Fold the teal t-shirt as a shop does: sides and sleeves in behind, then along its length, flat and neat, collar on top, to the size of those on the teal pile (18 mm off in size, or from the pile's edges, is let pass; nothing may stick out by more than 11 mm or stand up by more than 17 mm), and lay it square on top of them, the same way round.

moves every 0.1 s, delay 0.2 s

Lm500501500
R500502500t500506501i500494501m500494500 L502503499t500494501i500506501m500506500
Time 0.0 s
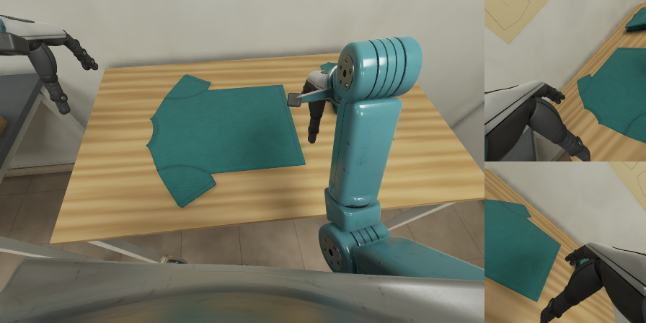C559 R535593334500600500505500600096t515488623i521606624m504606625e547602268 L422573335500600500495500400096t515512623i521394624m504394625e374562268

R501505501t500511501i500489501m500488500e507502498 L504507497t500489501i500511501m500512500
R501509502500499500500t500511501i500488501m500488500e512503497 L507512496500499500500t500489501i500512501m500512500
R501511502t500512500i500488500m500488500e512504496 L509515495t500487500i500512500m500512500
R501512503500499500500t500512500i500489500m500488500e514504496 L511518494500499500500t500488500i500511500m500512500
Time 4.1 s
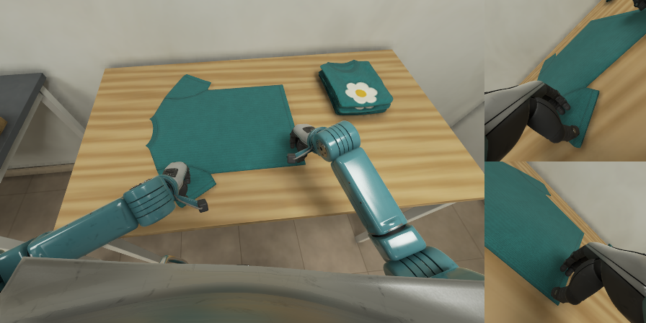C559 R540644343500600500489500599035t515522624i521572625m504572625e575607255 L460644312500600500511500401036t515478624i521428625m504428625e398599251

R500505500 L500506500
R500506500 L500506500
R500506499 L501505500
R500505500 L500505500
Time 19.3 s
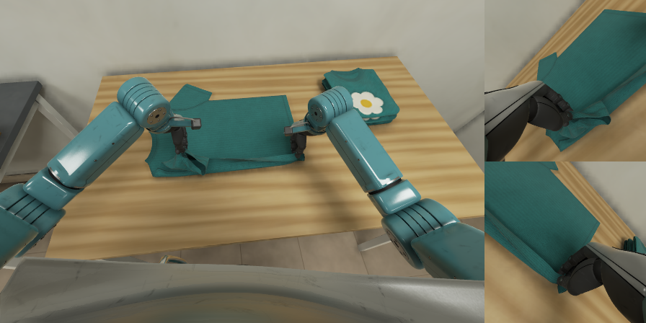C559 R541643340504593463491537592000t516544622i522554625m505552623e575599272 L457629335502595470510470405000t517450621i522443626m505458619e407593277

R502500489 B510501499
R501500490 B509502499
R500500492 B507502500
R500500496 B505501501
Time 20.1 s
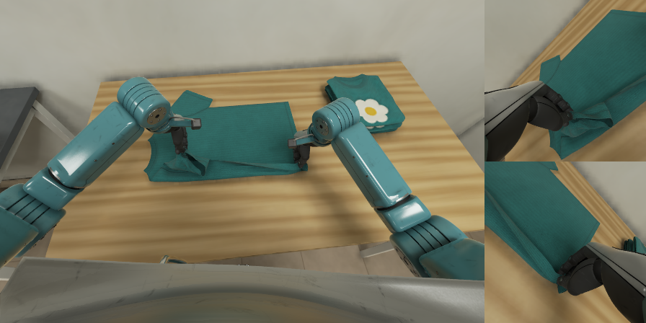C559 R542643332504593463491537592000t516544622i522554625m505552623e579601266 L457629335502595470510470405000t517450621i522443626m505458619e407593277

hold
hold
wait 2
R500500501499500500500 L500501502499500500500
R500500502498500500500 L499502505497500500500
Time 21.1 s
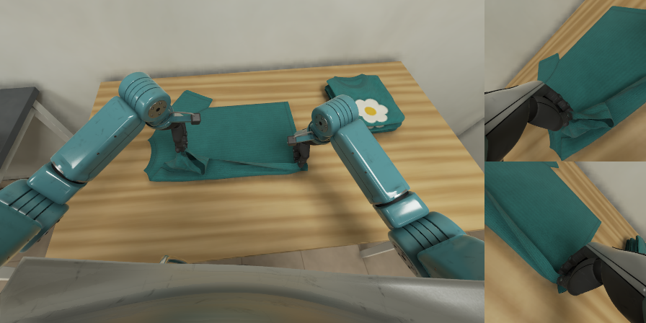C559 R542643333504591460491541591000t516544622i522554625m505552623e578601268 L457630337503594465510465407000t517450621i522443626m505458619e408593279

R500501506495499500500 L497507512492499499500
R499501506494500500500 L497508512492499499500
R499501506494500499500 L497509512493500499500
R500501506494500499500e497490515 L498510512493500499500
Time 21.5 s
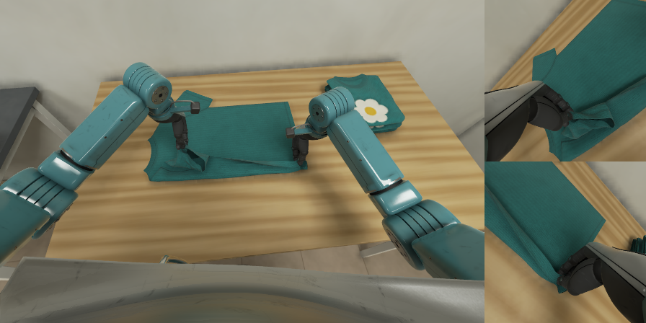C559 R541643335505588453491548587000t516544622i522554625m505552624e575599272 L456633341505589455510454412000t517450621i522443626m505458619e412591283

R500502506494500499500e499489515 L497511511493500499500
R500503506494500499500e498489514 L498511510494500499500
R499504505494500500500e496489513 L498511510495500500500
R500503505495500500500e496489512 L498511509495500500500
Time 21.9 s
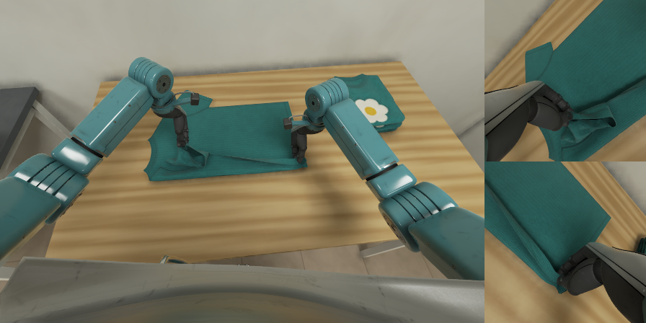C559 R541643337506583445492556583000t516544622i522554625m505553624e573594279 L455637346506583445509445417000t516450621i522443626m505458619e417588288

R501503504496500500500e496491511 L498510508495500500500
R500503504496500500500e497492510 L499510506496500500500
R500503503497500499500e496493508 L499508504497500500500
R500502503498500499500 L499506503497500500500
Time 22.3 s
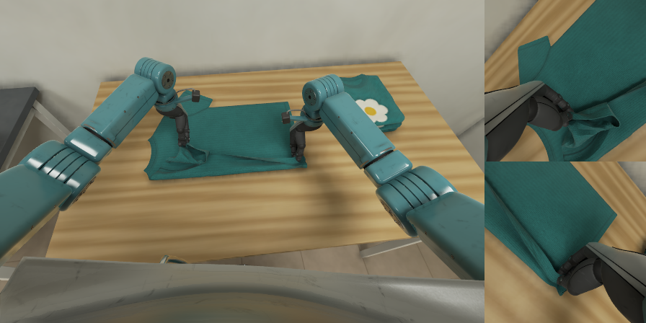C559 R541645339506578438492562578000t516544622i522554625m505553624e572590284 L454641349507579438509438422000t516450621i522443626m505458619e422585293

L499503502
L500501501500500500500
L499500500
hold
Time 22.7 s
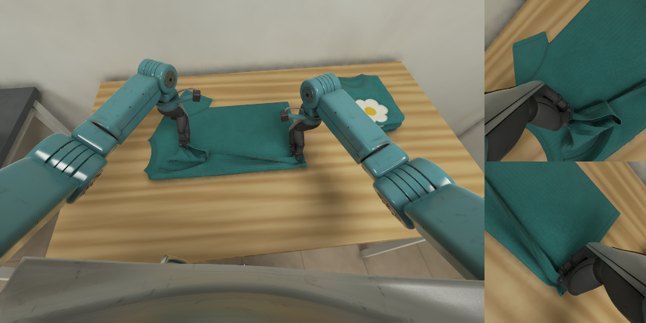C559 R541646340507577436492564576000t516544622i522554625m505553624e570588286 L454644350507576436508435424000t516450621i522443626m505458618e425583296

L500500500
hold
hold
hold
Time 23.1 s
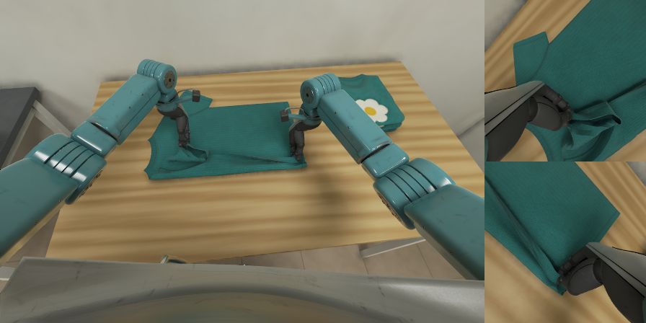C559 R541646340507577436492564576000t516544622i522554625m505553624e570588286 L454644350507577436508436424000t516450621i522443626m505458618e425584295

hold
hold
hold
hold
hold
Lt504473483
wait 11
R500500501t504528485i497476488m500491496 L500499501t503477486i497527486m500498501
R500499502t502513494i498488494m500497498 L500499502t501492496i498516493m500493504
R500498502t500495501i499501499m499505501 L499498503t500511502i499502498m499485506
R500498501t500492503i499503500 L499498503t499513504i499501499m499485507
R500498501t499486503i499507500m500510502 L500498502t499522504i498495499m499485506
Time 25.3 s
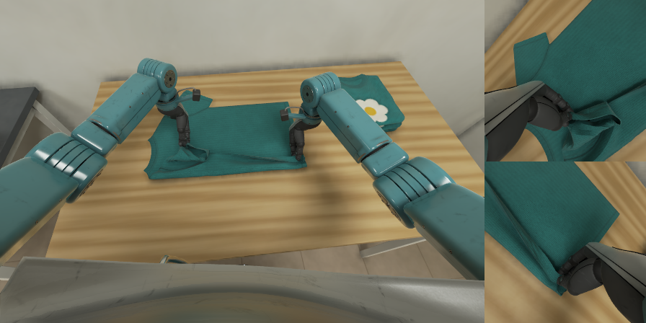C559 R541645340507577436492564576000t516544622i522555626m505553624e570588287 L454643351507577436508436424000t516450621i522442626m505458618e425583296

R500498502i499505500m500505501 L500499502t499517504i499499499m499490504
R499498502t500491500i500507500m500507500 L500499502t500513501i500493500m500490501
R499498502t500499500i500501500m500501500 L500498502t500501500i500499500m500495501
R500498502t500496500i500506500m500505500 L500498502t500504499i500494500m500492500
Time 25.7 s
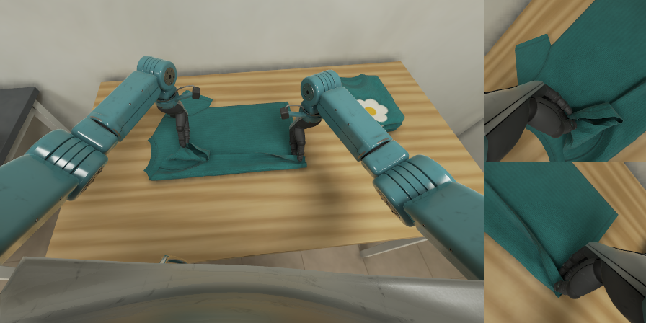C559 R541644341507577436492564576015t515531625i521561625m504562625e570587287 L454643352507577436508436424013t515469625i521440625m504442625e426582297

R500498502t500499500i500502500m500502500 L499498503t500499500i500498500m500497500
R500498502t500494500i500507500m500506500 L499498503t500506500i500493500m500493500
R500498502t500498500i500501500m500501500 L500498502t500502500i500497500m500497500
R499498501t500494500i500506500m500506500 L500499502t500507500i500493500m500493500
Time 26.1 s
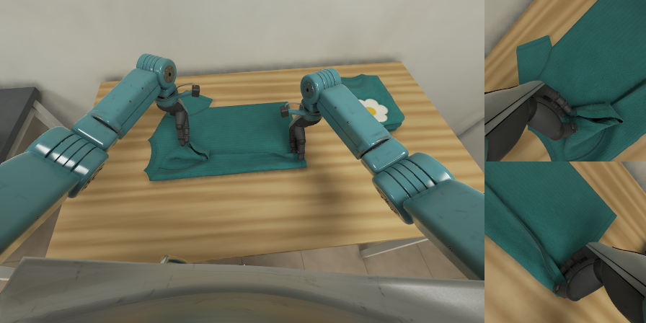C559 R541644342507577436492564576022t515528625i521566625m504566625e569586288 L453642353507577436508436424022t515472624i521435625m504435625e426581297

R499498501t500498500i500501500m500501500 L500499502t500502500i500498500m500498500
R500498502t500493500i500507500m500507500 L500498502t500506500i500494500m500494500
R500499502 L500498503t500505500
R499499504 L500498504i500496500m500496500
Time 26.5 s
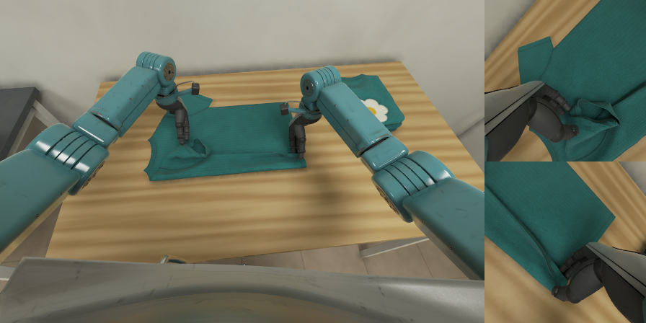C559 R541643342507577436492564576031t515524625i521570625m504570625e569586289 L453641354507577436508436424033t515477624i521429625m504429625e427581298

R499498506501500500500 L500498506501500500500
R500497509502500501500 L499497508503500500500
R500497511503500501500 L498496510503500500500
R499497512504500500500 L498495512503500500500
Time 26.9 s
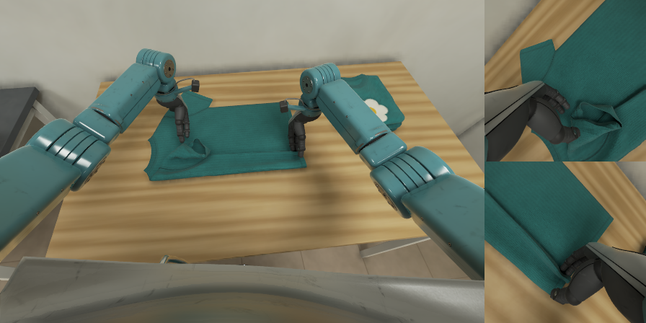C559 R541642344507577437492563577041t515519625i521575625m504575625e568585290 L453640356507577437508437423041t515481624i521425625m504425625e428579299

R498496513504500500500 L498495513504500501500
R498496513503500501500 L498496512504500501500
R499497511503500501500 L499496511503500500500
R499498509 L500497509502500500500
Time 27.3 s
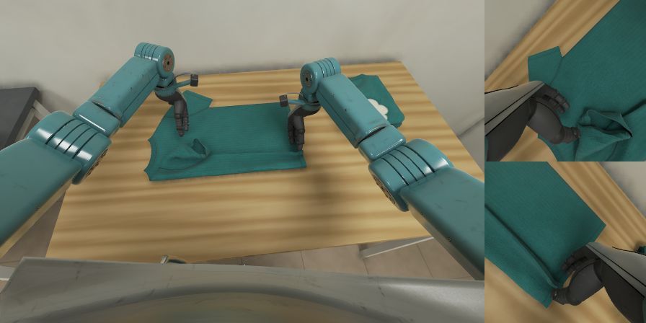C559 R540641350506580441492559580041t515519625i521575625m504575625e567582292 L452638361506581441509441420042t515482624i521425625m504425625e429577301

R500498508502500500500 L500498506502501500500
L499499504
hold
hold
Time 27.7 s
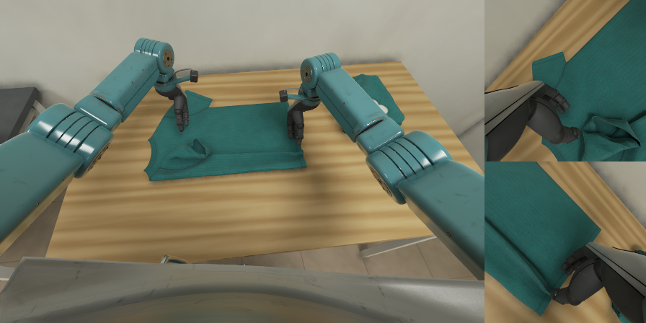C559 R540640354506582443491557582041t515519625i521575625m504575625e565580294 L452637364506582444508443418042t515482624i521425625m504425625e431574303

R500500500
L500500499
R500499499501500500500 L500499498501501500500
R500497497 L501497497502503500500
R500497496502500500500 L502496495503505500500
R500496496502500500500 L503496494504507500500
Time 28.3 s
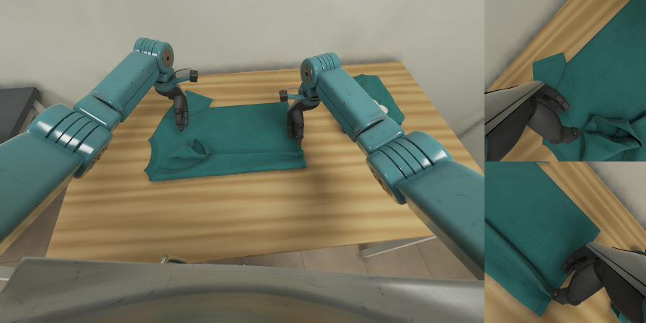C559 R540640354506583444491556582041t515519625i521575625m504575625e565580294 L452637364506583444507444418042t515482624i521425625m504425625e430575302

R500496495502500500500 L502496493504508500500
R500496495502500500500 L502496492504508499500
R501496494502500500500 L503495491505508499500
R501495494503500501500 L503494491505509499500
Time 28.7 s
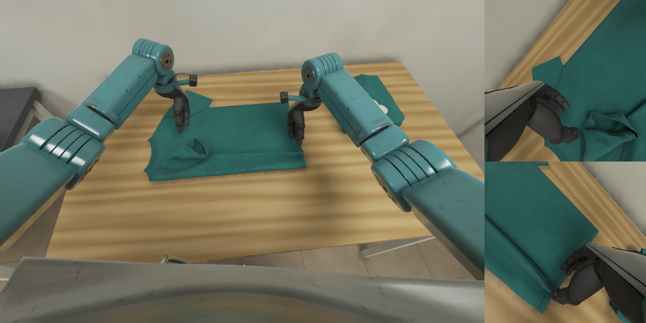C559 R540638352506584446491554584041t515519625i521575625m504575625e568583291 L453635362500586449499449414042t515482624i521425625m504425625e425579299

R501495493503500501500 L503495490505511499500
R501495493503500500500 L504496489506511499500
R501496492504500500500 L504496488507511499500
R501497492504500500500 L504497488507512499500
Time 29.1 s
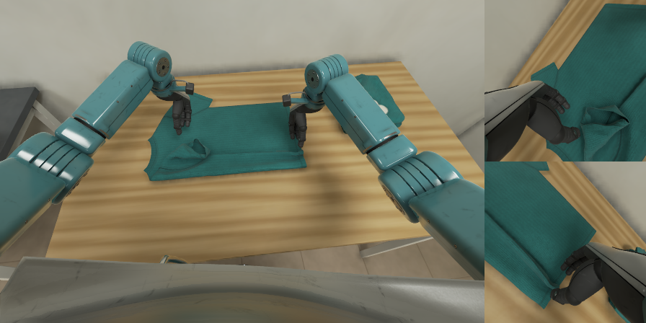C559 R540636349505587450491550586041t515519625i521575625m504575625e572586288 L454633359495590456487455411042t515482624i521425625m504425625e419583294

R500498491503500500500 L504498487506513499500
R501499491503500501500 L504499487505514498500
R501499490504500501500 L503500487505514497500
R501500489504500500500 L503500486505514496500
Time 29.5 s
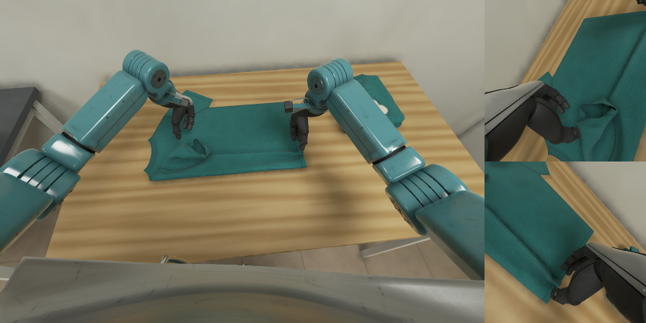C559 R540635346505589455491545589041t515519625i521575625m504575625e576589284 L455632354489594467470465411042t515482624i521425625m504425625e413586289

R501501488503500500500 L504501485505515495500
R501502487503500500500 L504501485505515495500
R502502487503500501500 L503501484505515496500
R501502487503500501500 L504502484504515496500
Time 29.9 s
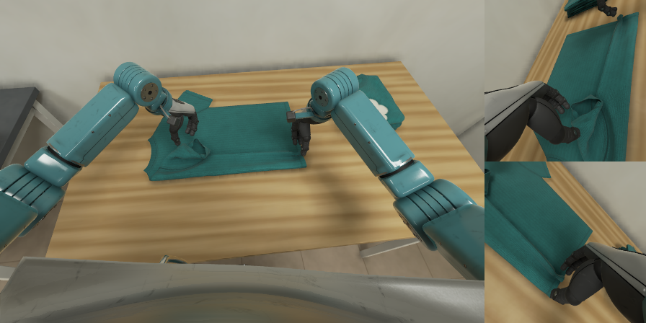C559 R541635342504592460490540591041t515519625i521575625m504575625e580593278 L457632348488597477449474418042t515482624i521425625m504425625e407589283

R501502488504500500500 L504503485504515496500e485499489
R501502489504500500500 L503502486505515496500
R501503491503500500500 L503503485505514496500
R501503493503500501500 L503503486504514496500
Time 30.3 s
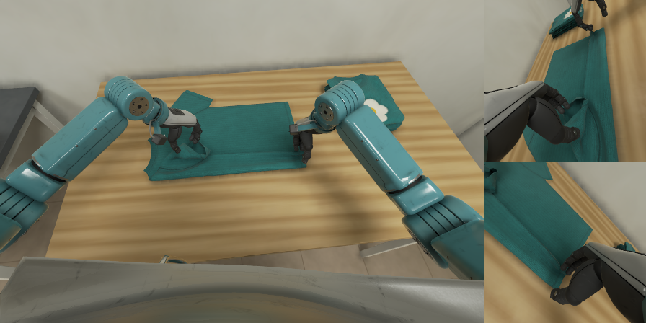C559 R541635336504594466490535593041t515519625i521575625m504575625e583596272 L459633342490599487431484430042t515482624i521425625m504425625e401589277

R500503494 L503503488504514496500
R501504496502500500500 L502503489504513496500
R501505497 L502505489502513497500
R500506498 L503507490501512497500
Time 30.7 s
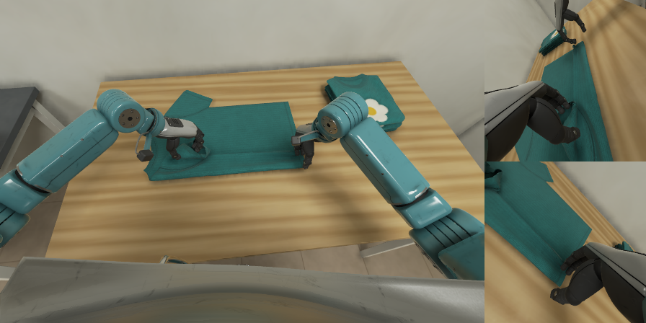C559 R542637333503595470490530595041t515519625i521575625m504575625e586598268 L460634336494600496417492445042t515482624i521425625m504425625e396589273

R500507498 L503509491501512498500
R500507498 L502510492501511498500
R500507499 L501511495500510498500
R500507499 L501511497500508499500
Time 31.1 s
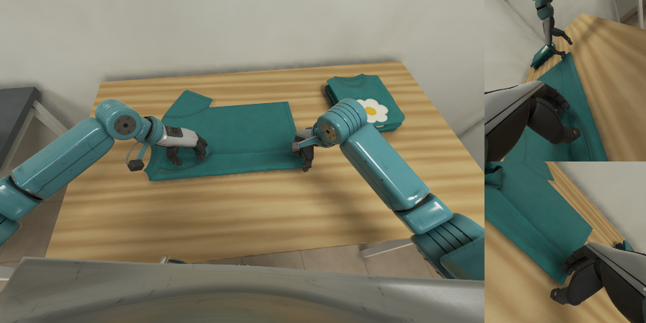C559 R542639332503596471490529595041t515519625i521575625m504575625e586599266 L461637332498600500408498462042t515482624i521425625m504425625e394588270

R500506500 L501511499
R500506500 L500512500
R500505499 L500512500
R500504499 L500510500
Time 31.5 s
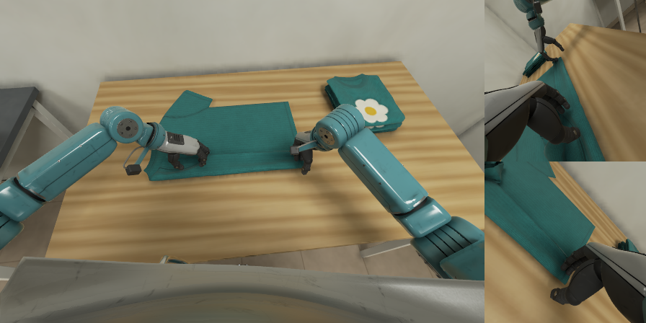C559 R542642332503596471490529595041t515519625i521575625m504575625e586599265 L462641330499600500404500472042t515482624i521425625m504425625e395589270

R500503500 L500506500
hold
hold
hold
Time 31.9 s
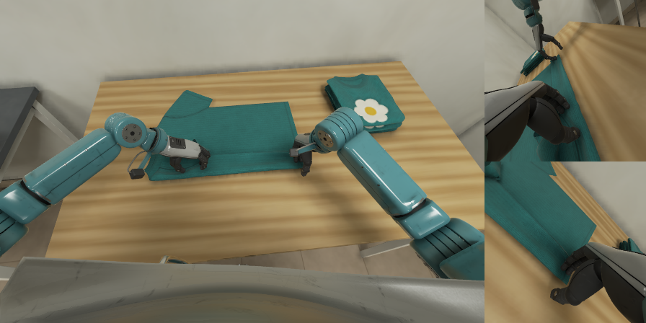C559 R542644332503596471490529595041t515519625i521575625m504575625e586600264 L462646330499600500404499472042t515482624i521425625m504425625e396590270

hold
R500500502 L500500502
R500500503 L500500504
R500500505 L499500506
R500500506 L499500507
R499500506 L499500509
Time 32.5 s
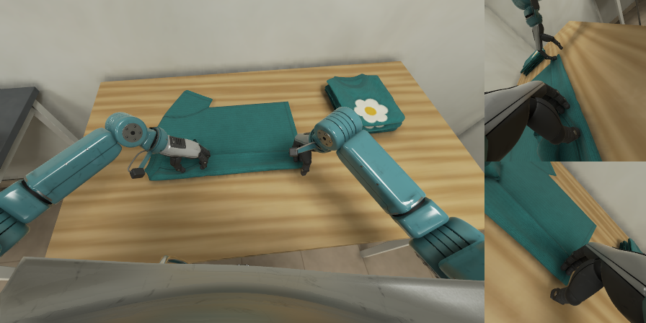C559 R542644332503596471490529595041t515519625i521575625m504575625e586600265 L462646331499600500404499472042t515482624i521425625m504425625e396590270

R499500507 L499500510
R499500508 L499500511
R499500508 L500500512500501499500
R499500509 L499500512
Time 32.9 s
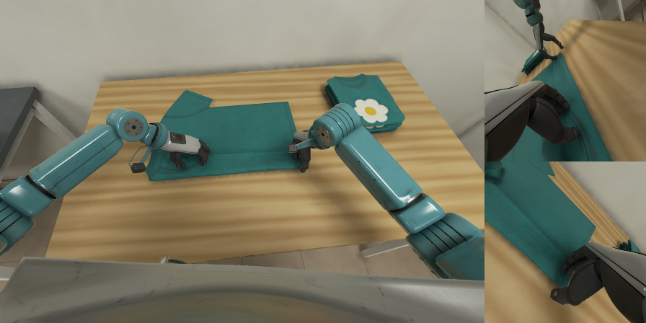C559 R542644335503596471490529595041t515519625i521575625m504575625e584599267 L461646335499600500404499472042t515482624i521425625m504425625e398590272

R499500510 L498500513500500500500
R499500510 L499500513
R499500509 L499500513
R499500509 L499500513
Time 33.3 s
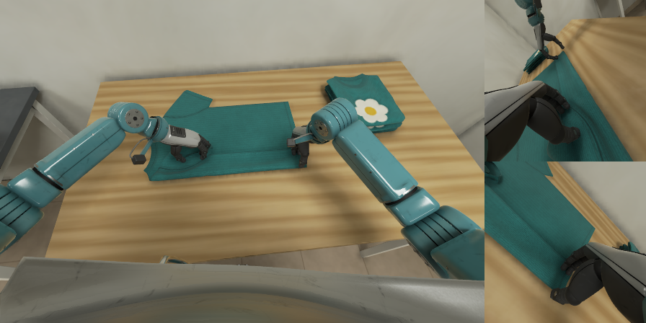C559 R541644339503596471490529595041t515519625i521575625m504575625e583598270 L461646340500600500404500473042t515482624i521425625m504425625e401590276

R499500509 L499500513
R499500509 L499500513
R499500509 L499500512
R499501508 L499500511
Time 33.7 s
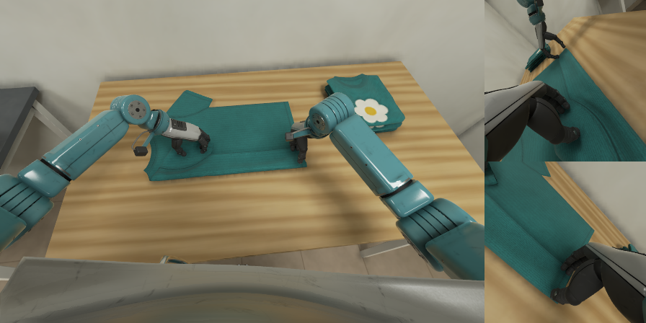C559 R541644343503596471490530595041t515519625i521575625m504575625e581597272 L461646346500600500404500473042t515482624i521425625m504425625e404589280

R499501507 L499500510
R500500507 L499500509
R500500506 L499500508
R500500505 L499500507
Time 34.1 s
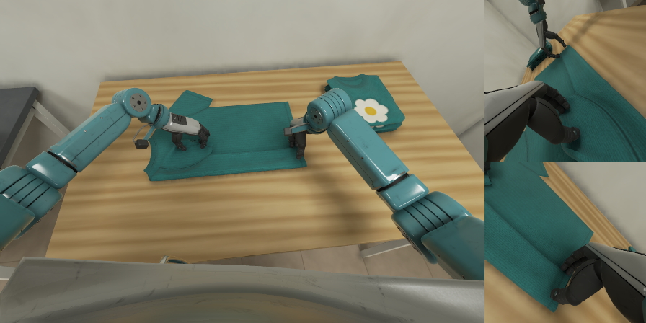C559 R540644346503596471490529595041t515519625i521575625m504575625e579596275 L460646350500600500404500473042t515482624i521425625m504425625e407588283

R499500504 L500500505
L500500503
R500500500499500500500
hold
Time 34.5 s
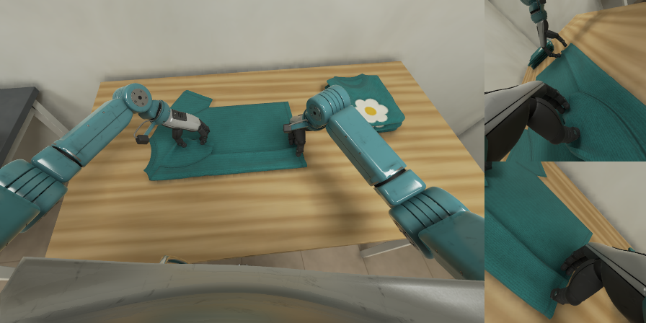C559 R540644348503596471490529595041t515519625i521575625m504575625e578595277 L460646353500600500404500473042t515482624i521425625m504425625e409587285

hold
R500498501501500500500t500505500i500497500m500497500 L499500504
R500497503t501506500m500499500 L499500508
R500496504501500500500t502519496i500489498m500494499 L499500511
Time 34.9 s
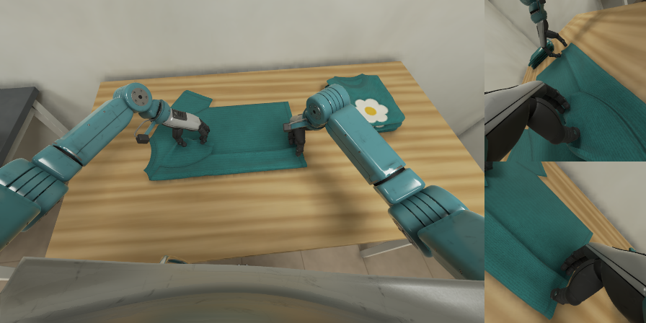C559 R540644348503595470490530595041t515519625i521575625m504575625e577595277 L460646354500600500404500473042t515482624i521425625m504425625e409587286

R499495504t500502500i500497500m500497500 L498500511
R499494504501500501500t501512497i500492499m500495499 L498500511
R500494504502500501500t499492501i500503501m500499500 L498500511
R500494505 L498500511
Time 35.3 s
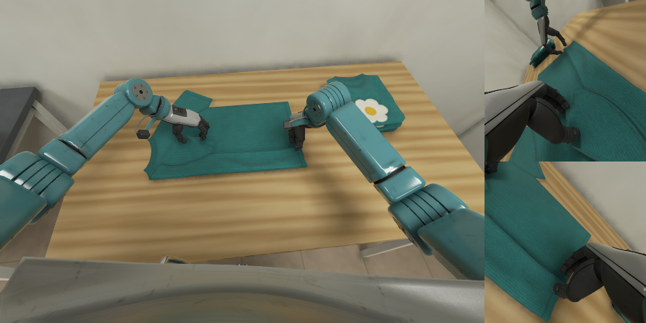C559 R540643350503596471490529595023t516531623i521567624m504570625e577594278 L459646358500600500404500473042t515482624i521425625m504425625e412586288

R500494506501500500500i500504501m500501501 L499500510
R499494507502500500500t500496501 L498500511
R499495507502500500500 L499500511
R499496507502500500500 L499500511
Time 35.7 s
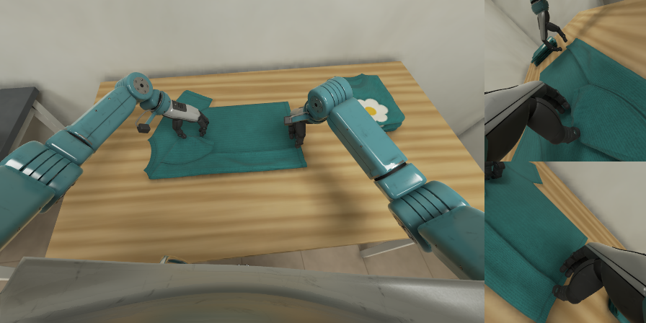C559 R540640352502596473490527596029t515526624i521569625m504569625e577593279 L459646362500600500404500473042t515482624i521425625m504425625e416584292

R499496508502500500500 L499500511
R499496509502500500500 L498500511
R499497510503500500500 L498500511
R499497511503500501500 L498501511
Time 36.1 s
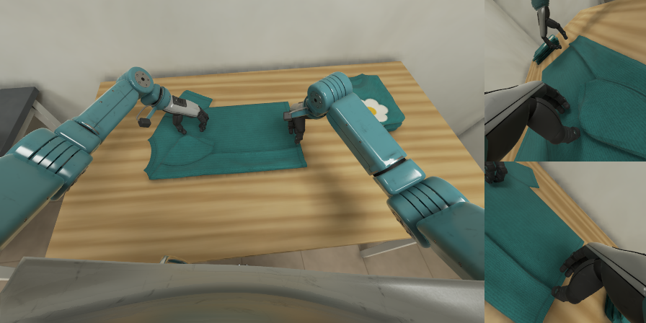C559 R539638356502597476490524597032t515523624i521570626m504570626e576592280 L458646367500600500404500473042t515482624i521425625m504425625e421581297

R498497511503500501500 L499500509t500496500i500502500m500503500
R498497512503500500500 L499497507499498500500t500495500i500505500m500505500
R498497512503500500500 L498495505499495500500
R498497512503500500500 L497493504500493500500t500495499i500503500m500501500
